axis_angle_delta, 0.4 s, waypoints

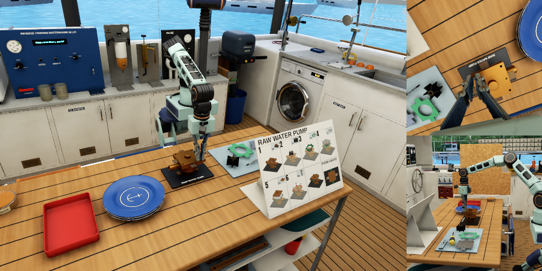R 579 -217 114, 0 0 -100, -16 -99 0, 8. Base. Camera 1385 -662 745, -75 43 -50, 47 88 5

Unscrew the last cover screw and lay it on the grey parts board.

position: 0.1 0.0 0.1; rotation: -0.41 -0.33 -0.85 0.3; gripper: 2.3
base: 0.0 0.0 0.0
